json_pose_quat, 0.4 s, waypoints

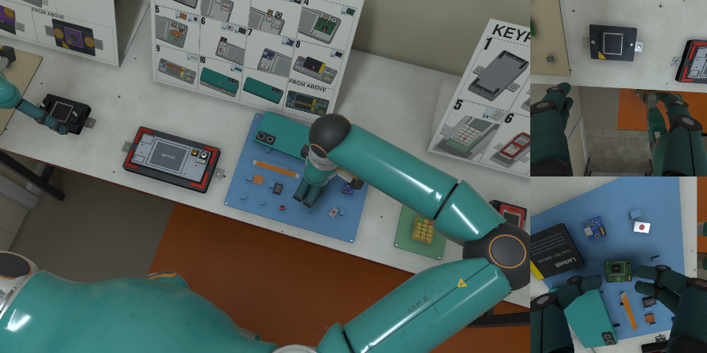R 455 -182 877, 0 -1 -100, -96 28 0, 40, tips 0 -30 130, 12 28 130, -12 28 131. L 380 393 990, 1 -1 -100, 0 -100 1, 126, tips 0 75 145, 12 -74 147, -12 -74 147. Base. Camera 134 -175 1794, 31 10 -94, 29 -96 -1
{"right": {"position": [0.455, -0.182, 0.877], "rotation": [0.002, 0.599, -0.800, 0.003], "gripper": 0.040, "thumb": [0.000, -0.030, 0.130], "index": [0.012, 0.028, 0.130], "middle": [-0.012, 0.028, 0.131]}, "left": {"position": [0.380, 0.393, 0.990], "rotation": [0.004, 1.000, 0.000, 0.004], "gripper": 0.126, "thumb": [0.000, 0.075, 0.145], "index": [0.012, -0.074, 0.147], "middle": [-0.012, -0.074, 0.147]}, "base": [0.000, 0.000, 0.000]}

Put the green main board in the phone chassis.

{"right": {"position": [0.455, -0.182, 0.861], "rotation": [0.002, 0.599, -0.801, 0.003], "thumb": [0.000, -0.029, 0.130], "middle": [-0.012, 0.029, 0.130]}, "left": {"position": [0.380, 0.392, 0.990]}}
